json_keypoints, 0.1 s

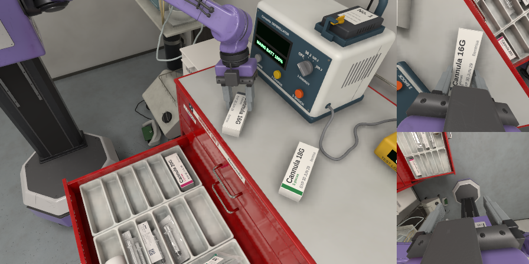R 419 0 1186, 0 0 -100, 0 -100 0, 94. L 620 597 917, 29 3 -96, -72 -65 -24, 48. Camera 1047 257 1436, -58 29 -76, 46 89 -2
{"right": {"points": [419.1, 0.1, 1305.9, 419.1, 57.2, 1185.9, 419.2, -56.8, 1185.9]}, "left": {"points": [585.1, 592.6, 1031.5, 595.0, 574.7, 908.5, 644.2, 618.8, 924.8]}}

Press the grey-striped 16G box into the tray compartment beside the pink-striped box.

{"right": {"points": [419.2, 0.1, 1305.9, 419.2, 57.2, 1186.0, 419.2, -56.8, 1185.9]}, "left": {"points": [586.7, 577.4, 1035.7, 596.6, 559.7, 913.0, 646.0, 599.7, 928.7]}}
